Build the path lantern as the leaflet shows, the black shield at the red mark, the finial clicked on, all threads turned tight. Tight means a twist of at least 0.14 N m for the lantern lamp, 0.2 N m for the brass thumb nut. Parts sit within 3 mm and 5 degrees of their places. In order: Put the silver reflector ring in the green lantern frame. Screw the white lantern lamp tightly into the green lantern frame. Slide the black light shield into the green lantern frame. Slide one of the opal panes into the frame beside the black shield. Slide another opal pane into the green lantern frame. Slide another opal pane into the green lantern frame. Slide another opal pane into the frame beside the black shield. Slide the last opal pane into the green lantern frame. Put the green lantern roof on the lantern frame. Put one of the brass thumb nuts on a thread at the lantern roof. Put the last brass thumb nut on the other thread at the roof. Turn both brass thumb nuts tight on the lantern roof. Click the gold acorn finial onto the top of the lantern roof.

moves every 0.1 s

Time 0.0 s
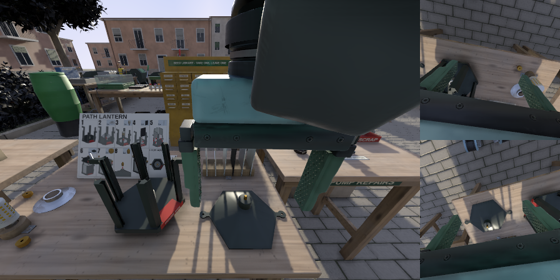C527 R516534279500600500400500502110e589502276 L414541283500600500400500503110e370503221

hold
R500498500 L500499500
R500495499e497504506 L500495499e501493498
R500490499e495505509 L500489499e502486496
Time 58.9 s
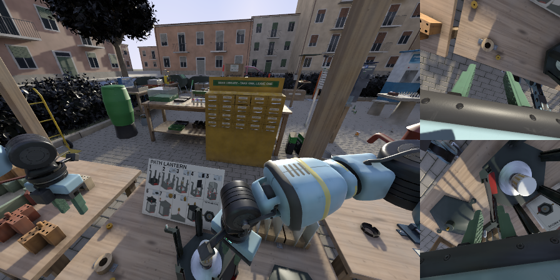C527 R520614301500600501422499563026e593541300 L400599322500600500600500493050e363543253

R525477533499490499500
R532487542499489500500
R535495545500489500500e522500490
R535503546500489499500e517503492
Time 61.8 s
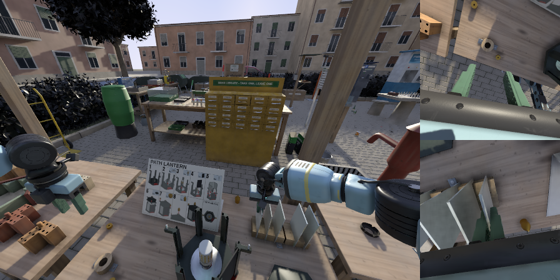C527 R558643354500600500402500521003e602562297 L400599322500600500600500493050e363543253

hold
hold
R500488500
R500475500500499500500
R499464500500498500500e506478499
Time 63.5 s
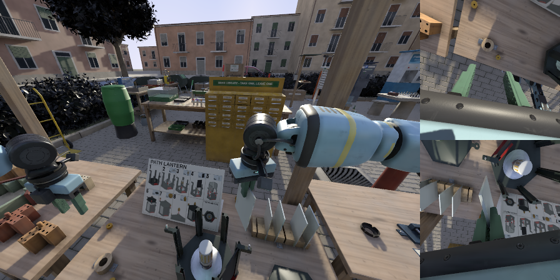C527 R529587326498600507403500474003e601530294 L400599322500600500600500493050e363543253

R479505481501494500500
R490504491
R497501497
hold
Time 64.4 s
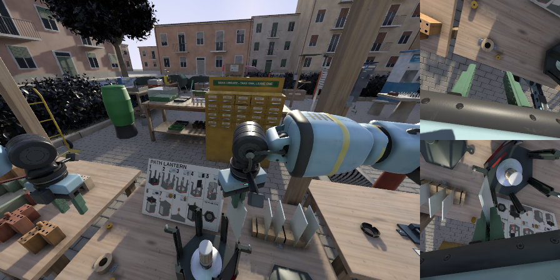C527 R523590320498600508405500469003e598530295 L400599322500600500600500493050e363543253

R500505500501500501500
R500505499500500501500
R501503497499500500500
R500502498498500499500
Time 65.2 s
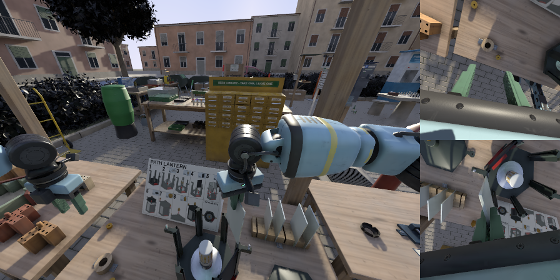C527 R523592321499600503405500469003e596532297 L400599322500600500600500493050e363543253

R500504502
R500505501
R500504500499500500500
hold
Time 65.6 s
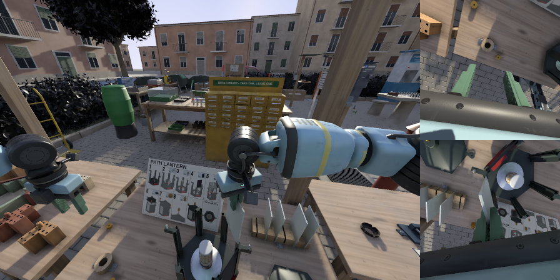C527 R523594322499600501405499469003e596533297 L400599322500600500600500493050e363543253

hold
R500510500
R500521500
R500532500e499512503
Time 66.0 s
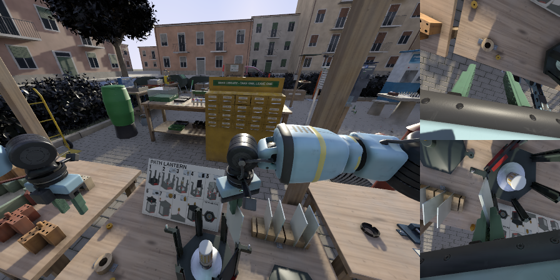C527 R523600322499600501405499469003e595536298 L400599322500600500600500493050e363543253

R500538499
R500542499
R500543499
R500543499
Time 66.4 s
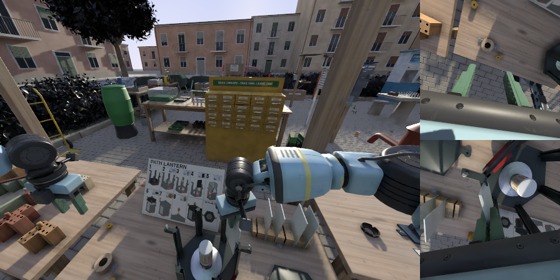C527 R522619322499600501405499469003e594544300 L400599322500600500600500493050e363543253

R500540499
R501533498
R501525498
R500519498
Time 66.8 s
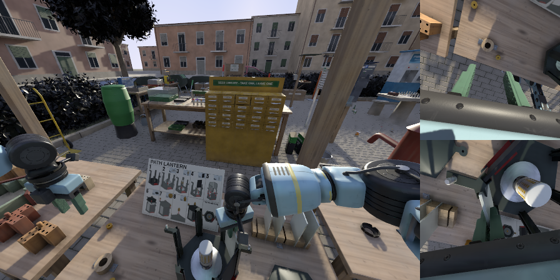C527 R522632322499600500405499469003e593553300 L400599322500600500600500493050e363543253

R500513498500499499500
R501507498
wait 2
R500500500
hold
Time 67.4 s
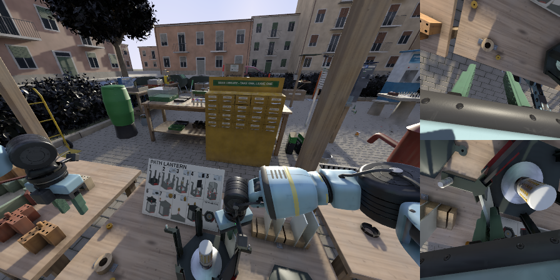C527 R522634323500600500405500469003e592554301 L400599322500600500600500493050e363543253

hold
hold
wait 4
R500500500500500500517
hold
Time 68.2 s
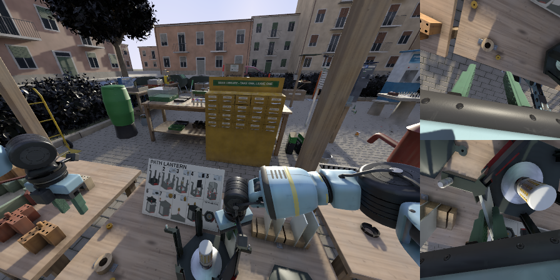C527 R522634323500600500405500469017e592554301 L400599322500600500600500493050e363543253

hold
hold
R500497500
R500488499
R500477499
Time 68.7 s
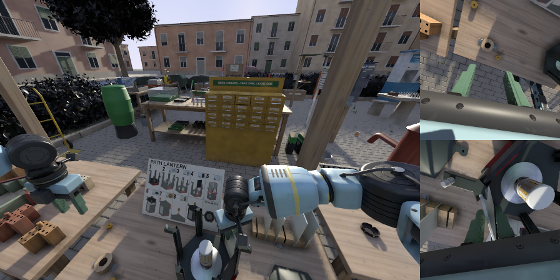C527 R522632322500600501405500469020e592553301 L400599322500600500600500493050e363543253

R500469499
R503466501500501500506
R514468509500506500500
R527473517500510500500
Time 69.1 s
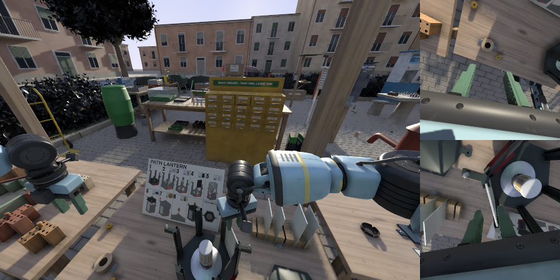C527 R525618324500600501404500472026e596546299 L400599322500600500600500493050e363543254

R540482525500513500500
R550491530499515500500
R552501532499515500500e524500488
R551511532500515500500
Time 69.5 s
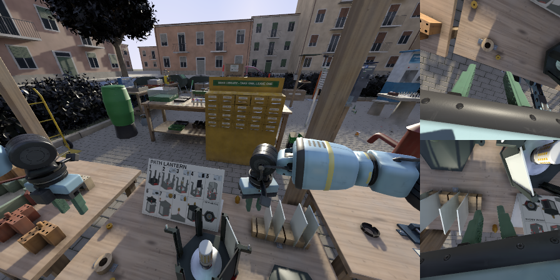C527 R544613336499600500400499493026e607544294 L400599322500600500600500493050e363543253

R550520530500515499500
R547527528500514499500
R539533524500513499500
R530537518501512499500
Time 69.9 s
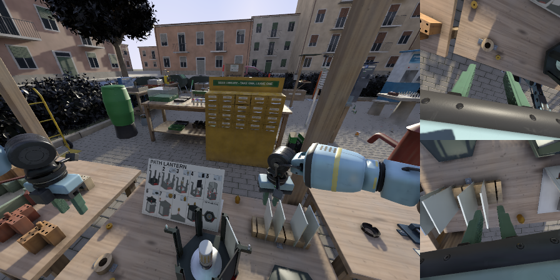C527 R564624349500600500401500515026e612551292 L400599321500600500600500493050e363543253

R516538509501507500500
R504537502
R499533500
R499526500
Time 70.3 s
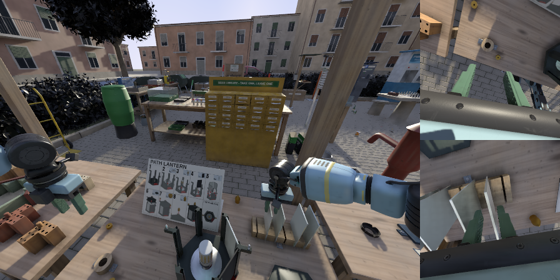C527 R568640351499600500402499522026e610559292 L400599321500600500600500493050e363543253

R500514500
Re498498501
hold
hold
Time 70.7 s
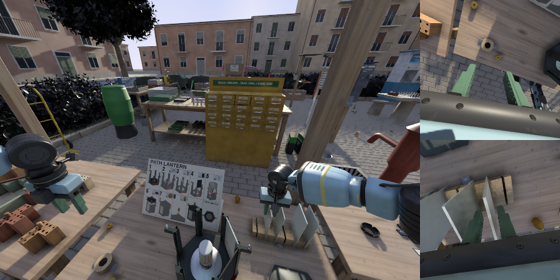C527 R568643352500600501402499521026e609560293 L400599322500600500600500493050e363543253

R499499500500500499496
R499497502500500499474
R500497502
hold
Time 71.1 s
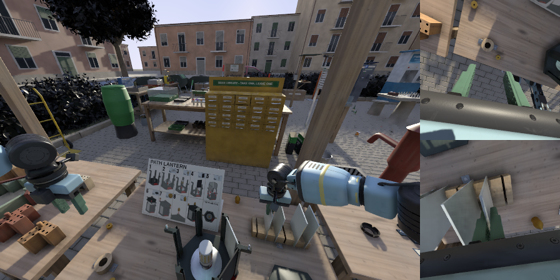C527 R568643352501600500402500521003e609560293 L400599322500600500600500493050e363543253

R500499500
hold
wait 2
R500489500
R500477500
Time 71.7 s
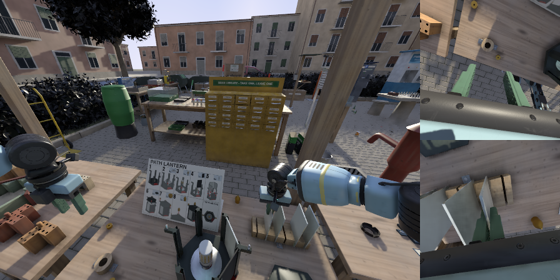C527 R568641352501600500402500521003e609559293 L400599322500600500600500493050e363543253

R500467501
R498463500499501500500
R495454499499504500500
R491448498500507500500
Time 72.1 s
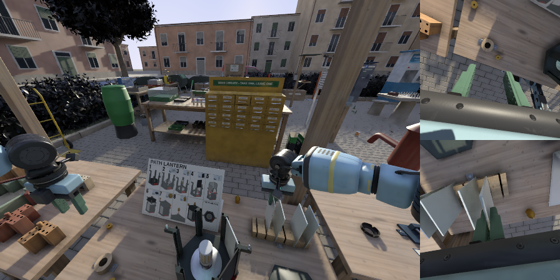C527 R567624352501600500403501524003e611551292 L400599322500600500600500493050e363543253

R484445497500512500500
R477447496500518499500e490471503
R470450495500523499500e483470506
R465454494500526499500
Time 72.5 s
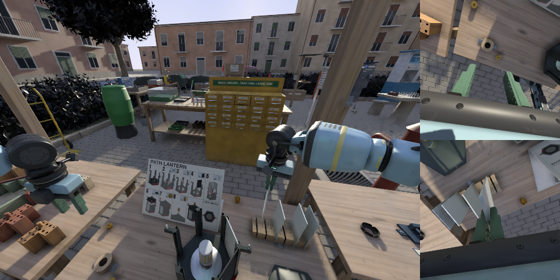C527 R558601350502600500412502548003e608539293 L400599322500600500600500493050e363543253

R460459493500530499500
R456465491501533498500
R450474490501535498500
R446483490501537498500
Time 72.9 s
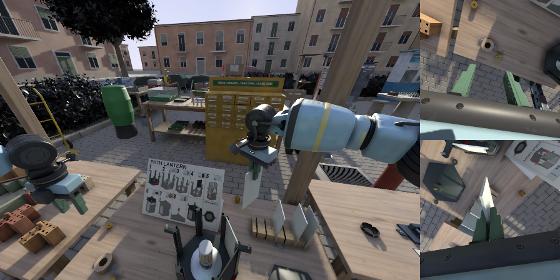C527 R539586346504600499445503583003e595530297 L400599322500600500600500493050e363543254

R444493489502537498500e457487509
R444499489503536498500e455489507
R447506489502534499500e456496506
R452509490502530499500
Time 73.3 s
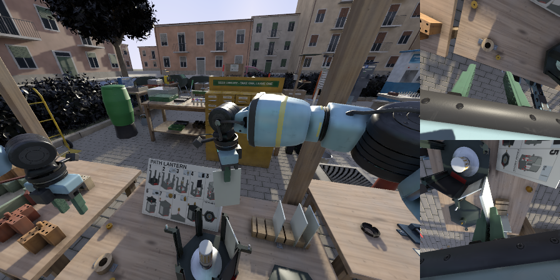C527 R515585341507600498496502600003e575526300 L400599322500600500600500493050e363543253

R464510493502523499500
R475508495501515500500
R487503497501508500500
R496501499
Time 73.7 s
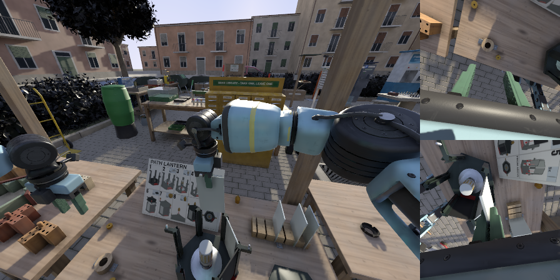C527 R503588338508600498521500598003e565527301 L400600322500600500600500493050e363543254

hold
hold
hold
R501502501
R501504502
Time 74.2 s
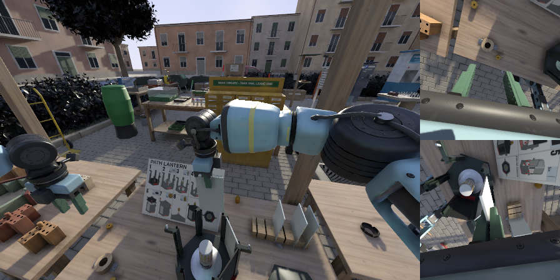C527 R503589338508600498521500598003e565527301 L400599322500600500600500493050e363543254

R501505502
R500505501
R499504500
R498503500501500501500
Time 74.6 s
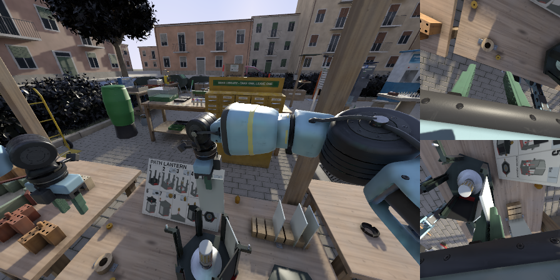C527 R503591339508600498521500598003e564528301 L400599322500600500600500493050e363543254

R499502500501500503500
R502502500500500503500
R503502500500500504500
R504502500501500504500
